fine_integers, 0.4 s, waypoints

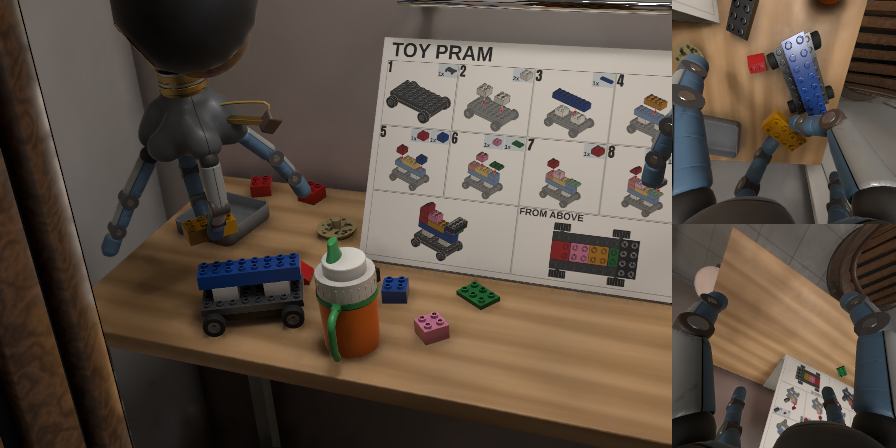R 603 -336 220, 0 0 -100, 0 100 0, 195, tips 0 -110 179, 109 0 179, 0 109 179, -109 0 179. L 443 289 109, 1 0 -100, -46 -89 0, 25, tips 0 22 178, 129 0 170, 0 -22 178, -128 0 171. Base. Camera -314 -594 716, 66 58 -48, 62 -78 -10
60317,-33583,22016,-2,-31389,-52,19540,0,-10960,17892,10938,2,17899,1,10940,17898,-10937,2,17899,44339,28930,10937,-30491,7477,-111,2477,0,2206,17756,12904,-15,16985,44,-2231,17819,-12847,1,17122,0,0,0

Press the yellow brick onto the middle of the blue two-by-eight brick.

60328,-33565,22023,-4,-31398,-56,19540,0,-10956,17894,10935,2,17900,1,10936,17900,-10935,2,17900,43390,23364,12298,-29104,11863,6,1017,0,6,16456,11801,-15,17616,-56,1169,15619,-12876,1,17058,3,7,-1
